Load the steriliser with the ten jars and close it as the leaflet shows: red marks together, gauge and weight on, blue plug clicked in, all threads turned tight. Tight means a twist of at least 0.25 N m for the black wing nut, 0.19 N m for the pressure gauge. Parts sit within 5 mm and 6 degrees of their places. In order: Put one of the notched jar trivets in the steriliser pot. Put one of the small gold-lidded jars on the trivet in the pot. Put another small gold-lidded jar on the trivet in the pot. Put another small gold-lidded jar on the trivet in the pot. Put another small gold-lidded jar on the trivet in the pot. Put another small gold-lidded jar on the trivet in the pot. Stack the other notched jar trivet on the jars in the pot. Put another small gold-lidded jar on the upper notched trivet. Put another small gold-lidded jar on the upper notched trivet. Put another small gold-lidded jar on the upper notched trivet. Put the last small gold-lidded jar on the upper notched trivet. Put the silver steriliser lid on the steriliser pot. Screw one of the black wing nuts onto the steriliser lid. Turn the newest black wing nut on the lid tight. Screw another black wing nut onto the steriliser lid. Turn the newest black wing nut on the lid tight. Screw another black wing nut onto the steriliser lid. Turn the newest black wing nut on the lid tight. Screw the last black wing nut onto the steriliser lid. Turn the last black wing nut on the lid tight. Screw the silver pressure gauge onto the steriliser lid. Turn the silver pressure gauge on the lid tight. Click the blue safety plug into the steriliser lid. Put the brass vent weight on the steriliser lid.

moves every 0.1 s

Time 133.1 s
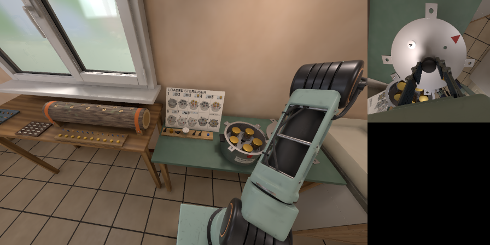C545 R641622354500600500546500411042e570529311

R450485507499528501500
R450485508500527501500
R450485508500527500500
R449485508500527500500
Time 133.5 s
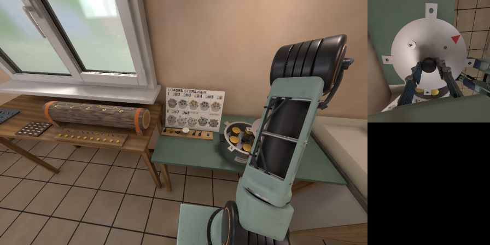C545 R619617358501600500503500400042e552520310

R449486508499527501500
R451486507500527501500
R451489508500527501500
R451493508500527501500e468493494
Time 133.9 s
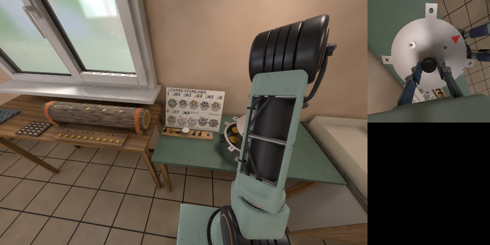C545 R597613361501600500461500408042e537514306

R460507506500521501500
R472521504500514501500
R487522501499508501500
R496515501
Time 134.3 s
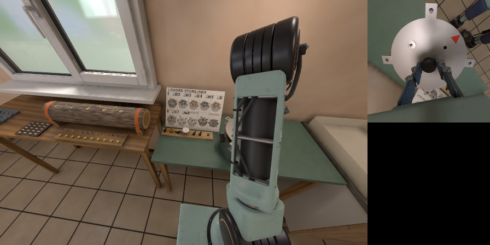C545 R587621363500600499444499417042e529514307

R500505500
hold
hold
hold
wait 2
